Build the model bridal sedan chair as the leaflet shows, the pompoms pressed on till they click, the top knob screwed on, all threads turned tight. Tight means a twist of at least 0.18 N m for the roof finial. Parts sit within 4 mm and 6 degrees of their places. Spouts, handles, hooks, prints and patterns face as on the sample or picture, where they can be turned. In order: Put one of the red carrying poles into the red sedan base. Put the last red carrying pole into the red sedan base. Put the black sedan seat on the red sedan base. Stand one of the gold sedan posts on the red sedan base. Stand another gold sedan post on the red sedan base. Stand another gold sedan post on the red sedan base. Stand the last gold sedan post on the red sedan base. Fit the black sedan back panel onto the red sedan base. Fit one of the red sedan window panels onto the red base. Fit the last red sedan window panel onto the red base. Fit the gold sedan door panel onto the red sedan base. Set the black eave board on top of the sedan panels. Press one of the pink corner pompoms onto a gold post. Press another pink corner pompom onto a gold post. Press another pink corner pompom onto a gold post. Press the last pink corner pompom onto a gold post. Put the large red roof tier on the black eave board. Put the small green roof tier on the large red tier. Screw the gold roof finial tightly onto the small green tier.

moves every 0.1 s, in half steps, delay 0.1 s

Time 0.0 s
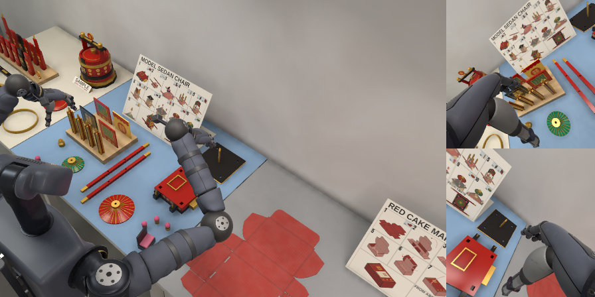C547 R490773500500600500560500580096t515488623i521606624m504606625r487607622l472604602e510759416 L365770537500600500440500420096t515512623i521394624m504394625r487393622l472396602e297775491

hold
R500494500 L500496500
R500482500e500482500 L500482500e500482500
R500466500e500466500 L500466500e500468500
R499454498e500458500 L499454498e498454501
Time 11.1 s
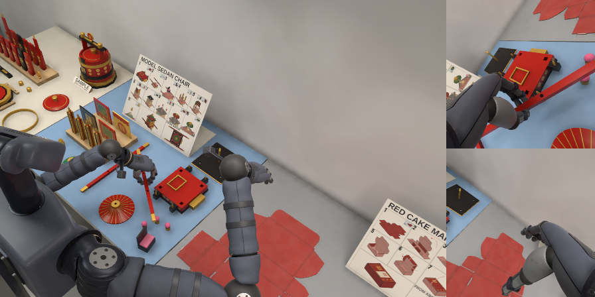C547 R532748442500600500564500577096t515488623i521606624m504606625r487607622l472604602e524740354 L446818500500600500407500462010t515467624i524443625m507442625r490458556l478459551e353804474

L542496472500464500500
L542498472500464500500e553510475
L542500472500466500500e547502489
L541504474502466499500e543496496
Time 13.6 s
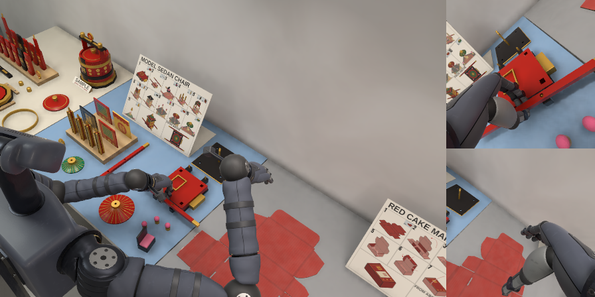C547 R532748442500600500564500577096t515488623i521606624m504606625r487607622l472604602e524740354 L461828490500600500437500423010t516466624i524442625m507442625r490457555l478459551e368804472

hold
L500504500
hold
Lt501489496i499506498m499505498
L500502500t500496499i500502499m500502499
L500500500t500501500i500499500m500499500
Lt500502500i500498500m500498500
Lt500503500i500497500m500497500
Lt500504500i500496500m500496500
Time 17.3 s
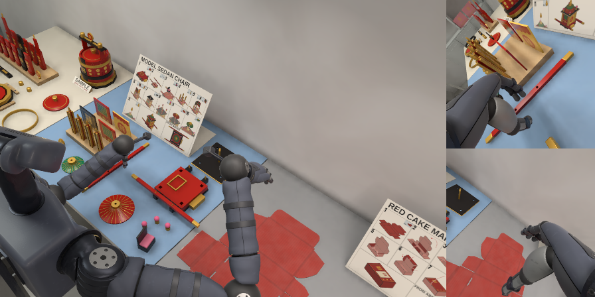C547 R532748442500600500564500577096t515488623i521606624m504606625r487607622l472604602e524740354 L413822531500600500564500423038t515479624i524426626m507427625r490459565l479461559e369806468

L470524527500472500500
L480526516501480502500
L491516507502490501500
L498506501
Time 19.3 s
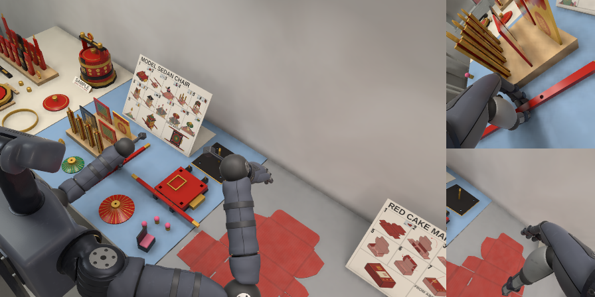C547 R532748442500600500564500577096t515488623i521606624m504606625r487607622l472604602e524740354 L407837536500600500576500436010t515468625i524444626m506443625r490459564l479461558e369807465

Lr500500497
L498498501t502484495r500500497l501499498
L500478500500502500500l501500498
L506456498500506500500r500500497l500500498
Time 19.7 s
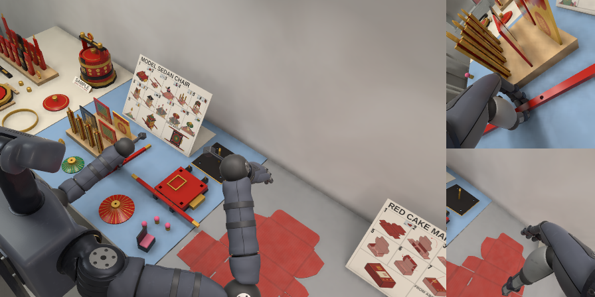C547 R532748442500600500564500577096t515488623i521606624m504606625r487607622l472604602e524740354 L407835536500600500576500435009t515468625i524444626m506443625r490459561l479460555e369806466

L526442497500518500500
L546442495500530500500r500499497l500500498
L559456494500534500500
L566470492500534500500e517490516
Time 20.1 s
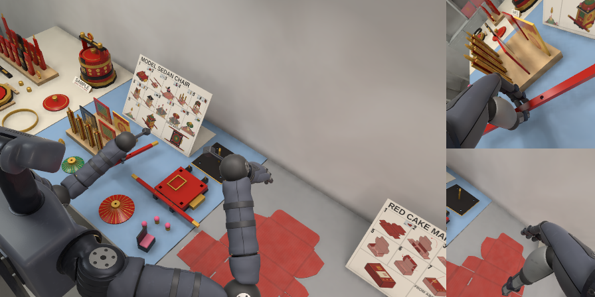C547 R532748442500600500564500577096t515488623i521606624m504606625r487607622l472604602e524740354 L416823535500600500562500422009t515468625i524444626m506443625r490459557l479460553e372804469

L570480489500536500500r499499499l500499499
L568486491499536498500
L568492491499536498500
L570494491500536500500t503484495r500499499l500499499
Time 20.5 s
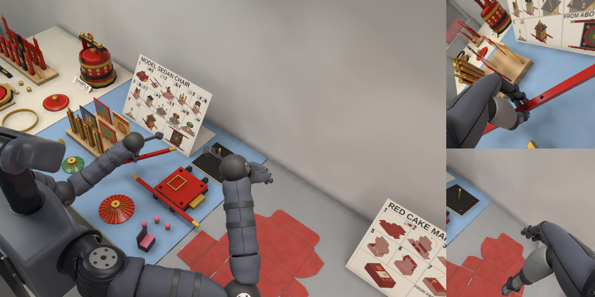C547 R532748442500600500564500577096t515488623i521606624m504606625r487607622l472604602e524740354 L431820533500600500539500408009t515468625i524444626m506443625r490458557l478460552e377802471

L570494491500536500500
L570494491499536498500
L568496491499536498500
L568496491499534498500
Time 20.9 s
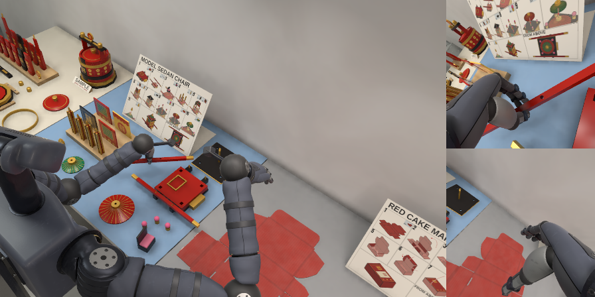C547 R532748442500600500564500577096t515488623i521606624m504606625r487607622l472604602e524740354 L447819531500600499512499401009t515468625i524444626m506443625r490457556l478459551e382800473

L570494489501534498500e518482520
L570494491502536499500e508474535
L566496492500536500500e506468544
L566496492499536498500e514470536
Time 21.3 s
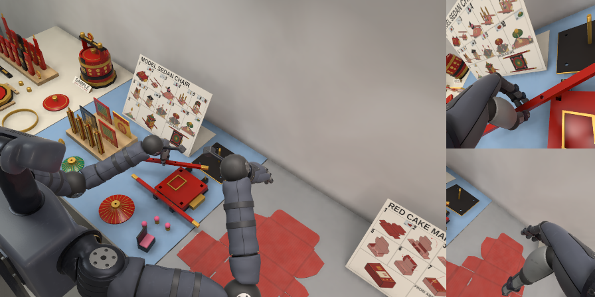C547 R532748442500600500564500577096t515488623i521606624m504606625r487607622l472604602e524740354 L462818529499600500485500401009t515468625i524444626m506443625r490457556l478459551e385794479

L568496491499536498500e524474520
L570494491499536498500
L570494491499536498500
L568498491499534498500
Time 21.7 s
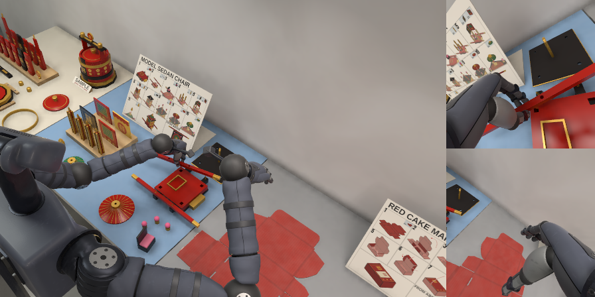C547 R532748442500600500564500577096t515488623i521606624m504606625r487607622l472604602e524740354 L478817527500600500459500409009t515468625i524444626m506443625r490457556l478459551e392788483

L566504492500534500500
L562508491502532499500
L548518493501526498500
L530524496499518498500
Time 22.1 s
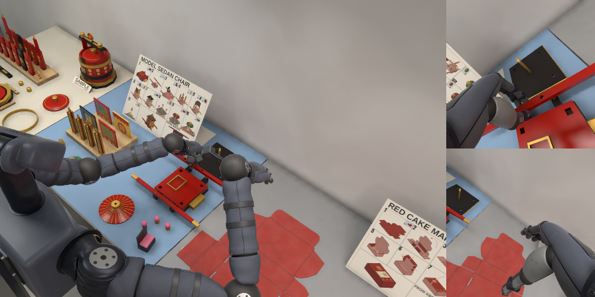C547 R532748442500600500564500577096t515488623i521606624m504606625r487607622l472604602e524740354 L491820526500600500439500421009t515468625i524444626m506443625r490457556l478459551e399783483

L512518499499510498500i498510496
hold
L498500501500500500500
hold
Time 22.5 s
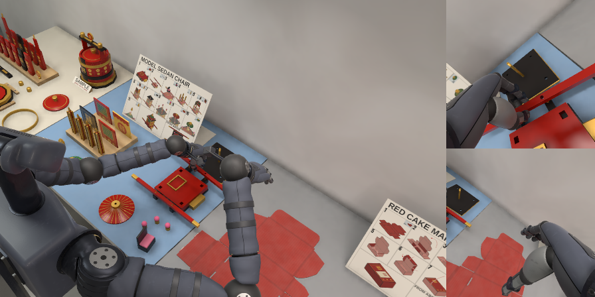C547 R532748442500600500564500577096t515488623i521606624m504606625r487607622l472604602e524740354 L492822526500600500435500424009t515468625i524445626m506443625r490457556l478459551e400783482

hold
hold
L498502501
L498502501501498498500
L498502501501496498500
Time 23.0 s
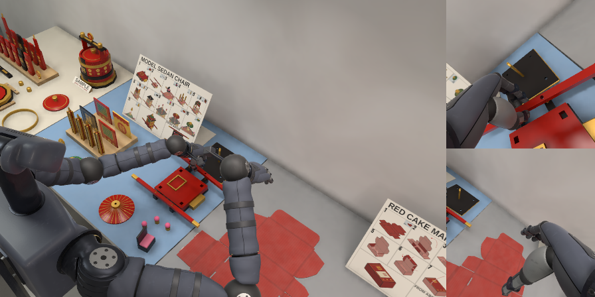C547 R532748442500600500564500577096t515488623i521606624m504606625r487607622l472604602e524740354 L493822525500600500435500424009t515468625i524445626m506443625r490457556l478459551e400783482

L498502501500496500500
L499502498500496500500
L499502498
L498504499501498498500
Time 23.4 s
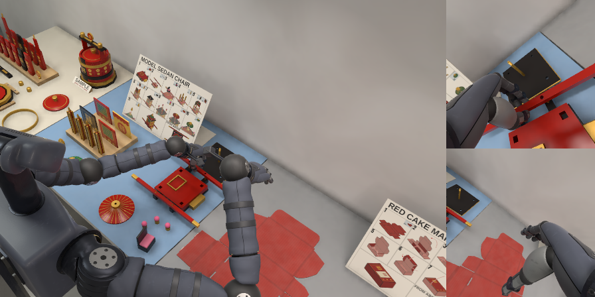C547 R532748442500600500564500577096t515488623i521606624m504606625r487607622l472604602e524740354 L492823525501600500438501422009t515468625i524445626m506443625r490457556l478459551e400784482

L498504501501496498500
L498506501
L500508500
L500510500
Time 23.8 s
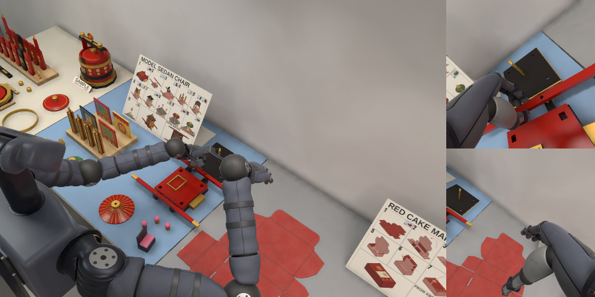C547 R532748442500600500564500577096t515488623i521606624m504606625r487607622l472604602e524740354 L492824525502600501439502421009t515468625i524445626m506443625r490457556l478459551e399784481

L500510500
L500510500
L500508500
L500508500
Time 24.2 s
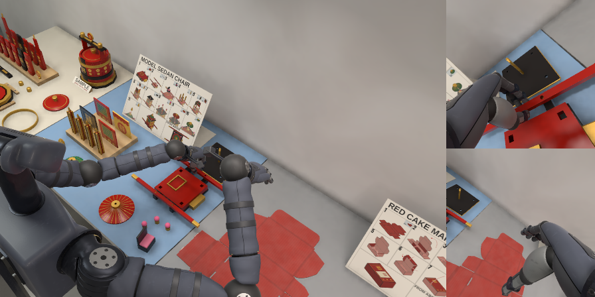C547 R532748442500600500564500577096t515488623i521606624m504606625r487607622l472604602e524740354 L492826526502600501439502421009t515468625i524445626m506443625r490457556l478459551e399785481

L500510500
L500510500
L499508498
L499506498
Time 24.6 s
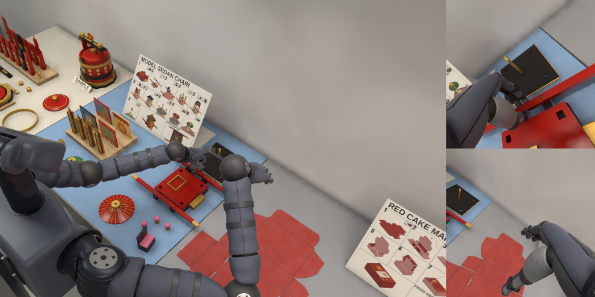C547 R532748442500600500564500577096t515488623i521606624m504606625r487607622l472604602e524740354 L492828526502600501439502421009t515468625i524445626m506443625r490457556l478459551e399785480

hold
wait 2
L498502501t501492498i499505498m500503499
L500498500t500499500i500499500m500500501
Lt500502500i500499500m500499500
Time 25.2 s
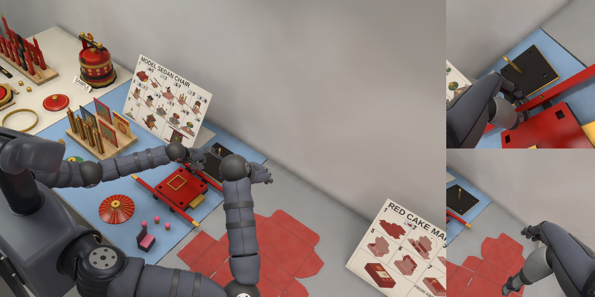C547 R532748442500600500564500577096t515488623i521606624m504606625r487607622l472604602e524740354 L492828525502600501439502421010t515468625i524444626m506443626r490457556l478459551e400785480

Lt500503500i500498500m500497500
Lt500503500i500497500m500496499
Lt500507500i499489500m500492500r500501502l500501501
Lt500505500m500492500r500503503l501503503
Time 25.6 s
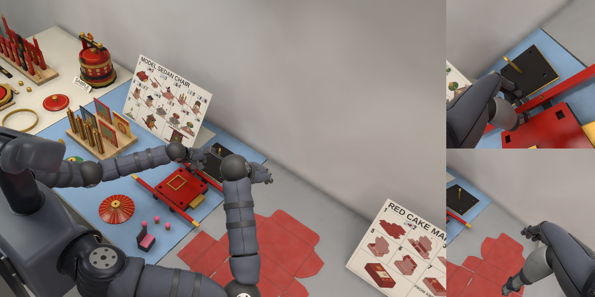C547 R532748442500600500564500577096t515488623i521606624m504606625r487607622l472604602e524740354 L492828525502600501439502421017t515472625i524441626m506439625r490457556l478459551e400785480

Lt500505500i500493499r500502506l501502505
Lr500501504
L500496500t500502500i500498500m500498500
L500480500t501500500m500498500r500500502l500500502
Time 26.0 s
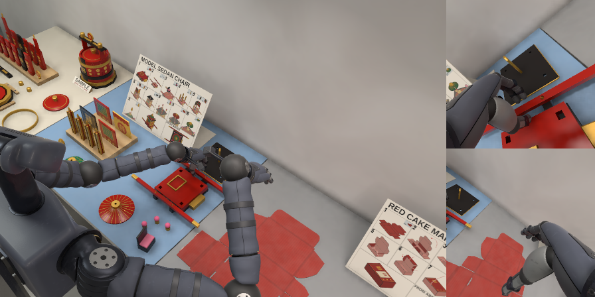C547 R532748442500600500564500577096t515488623i521606624m504606625r487607622l472604602e524740354 L492828525502600501439502421030t515477625i524432625m506432626r490460562l478461556e400785480

L497460497499502498500r500500502
L486450481499512498500t500499500r500500502l501500502
L474454459500524500500r500500502l501500502
L463466444501530502500r500500502e451524512
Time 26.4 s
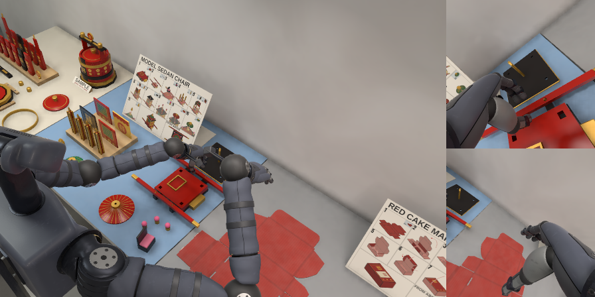C547 R532748442500600500564500577096t515488623i521606624m504606625r487607622l472604602e524740354 L491819522503600501434503425031t515476625i524430626m506430626r490460564l479461558e395787482

L459478435501534502500r500500502e441520521
L458490431498536501500e439514526
L457494429498536501500e443514518
L457494429499536502500
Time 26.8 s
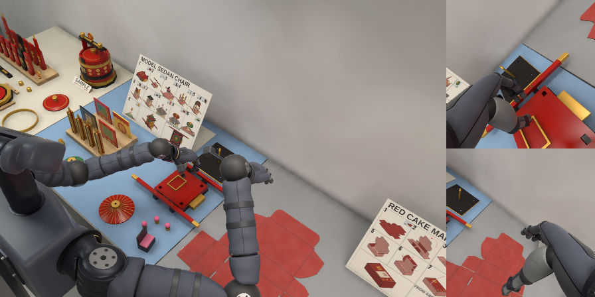C547 R532748442500600500564500577096t515488623i521606624m504606625r487607622l472604602e524740354 L482815508503600501417503444031t515476625i524430626m506430626r490460566l479461559e382791486

L457494427499536502500
L457494427498536501500
L457494429498536501500
L458494431499536502500
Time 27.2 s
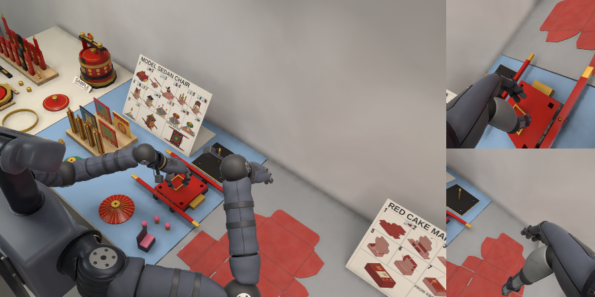C547 R532748442500600500564500577096t515488623i521606624m504606625r487607622l472604602e524740354 L473813492502600500405502468031t515476625i524430626m506430626r490460566l479461559e372794486

L458494431499536502500
L457494429498536501500
L459492428500536500500
L457492429501534502500
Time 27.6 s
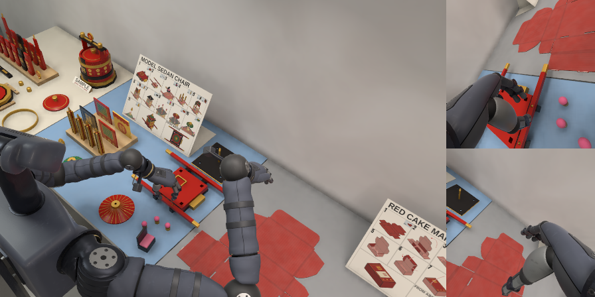C547 R532748442500600500564500577096t515488623i521606624m504606625r487607622l472604602e524740354 L463812476502600500400502495031t515476625i524430626m506430626r490460566l479461559e365795487

L457492429499534502500
L458494431498536501500
L460496430498536501500
L460500432501534502500
